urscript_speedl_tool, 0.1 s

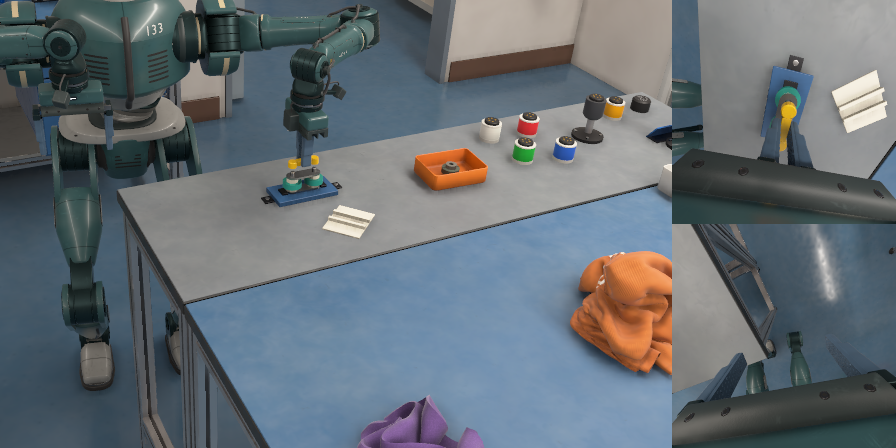R -439 791 1460, 0 100 0, -95 0 -30, 110. L -8 868 1603, 0 100 0, 47 0 -88, 11. Base. Camera 954, 4 54 84, 100 -7 0

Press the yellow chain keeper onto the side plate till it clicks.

speedl(in_tool([0.000, 0.000, 0.000, 0.00, 0.00, 0.00]), a=5) # right
rq_move(0) # right
speedl(in_tool([0.000, 0.000, 0.005, 0.00, 0.00, 0.00]), a=5) # left
rq_move(255) # left
set_base([0.000, 0.000, 0.00])
